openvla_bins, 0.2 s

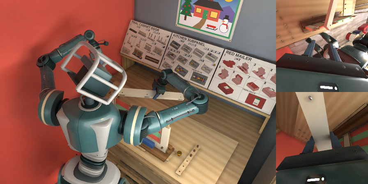R 107 13 1470, -30 56 77, 12 83 -55, 49. L -215 -145 1374, 35 91 23, 36 10 -93, 45. Base. Camera 1154, 3 -80 -61

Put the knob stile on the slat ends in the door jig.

96 112 123 144 113 119 92 136 124 142 108 115 115 104 128 128 128
